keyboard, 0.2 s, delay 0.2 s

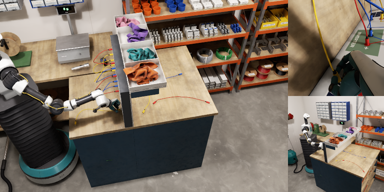R -241 1632 1359, 63 77 -13, -12 26 96, 1, tips 20 35 106, 19 57 108, 7 45 63, -10 43 56, -23 42 51. Base. Camera 1691, -2 73 68, 100 3 0

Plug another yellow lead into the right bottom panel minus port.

> a4 s1 x1
